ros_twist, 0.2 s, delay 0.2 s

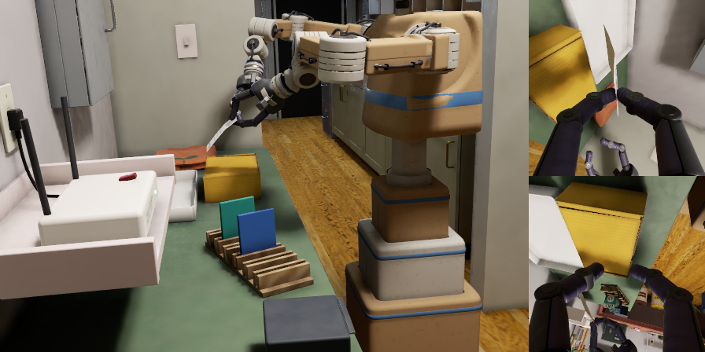R 452 -134 180, 19 53 -83, -98 2 -21, 29, tips 0 -23 146, 0 23 147. L 492 95 224, 74 -42 -52, 57 0 82, 0, tips 0 7 145, 0 -6 146. Base. Camera 509 1589 484, -5 -96 -27, -100 7 -6

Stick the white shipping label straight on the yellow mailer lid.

right_twist: {linear: {x: 0.000, y: 0.000, z: 0.000}, angular: {x: 0.00, y: 0.00, z: 0.00}}
right_gripper: {position: 0.029}
right_thumb: {thumb_x: 0.000, thumb_y: 0.000, thumb_z: 0.000}
right_index: {index_x: 0.000, index_y: 0.000, index_z: 0.000}
left_twist: {linear: {x: 0.000, y: 0.000, z: 0.000}, angular: {x: 0.00, y: 0.00, z: 0.00}}
left_gripper: {position: 0.000}
left_thumb: {thumb_x: 0.000, thumb_y: 0.000, thumb_z: 0.000}
left_index: {index_x: 0.000, index_y: 0.000, index_z: 0.000}
cmd_vel: {linear: {x: 0.005, y: -0.013}, angular: {z: 0.00}}
